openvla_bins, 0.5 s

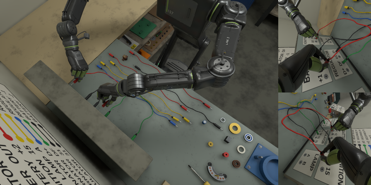R -296 -69 811, -39 74 55, 76 60 -26, 1, tips 16 35 124, 16 58 127, 6 44 64, -10 42 58, -22 41 53. L -151 45 760, -35 73 58, 76 59 -27, 1, tips 14 -35 125, 16 -58 125, 6 -44 66, -10 -42 58, -22 -41 53. Base. Camera 922, -5 -37 -93

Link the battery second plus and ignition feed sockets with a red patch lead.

126 131 128 132 127 117 0 128 128 128 128 128 128 128 128 128 128 128 128 128 128 128 126 128 127 126 124 122 1 128 128 128 128 128 128 128 128 128 128 128 128 128 128 128 128 128 128
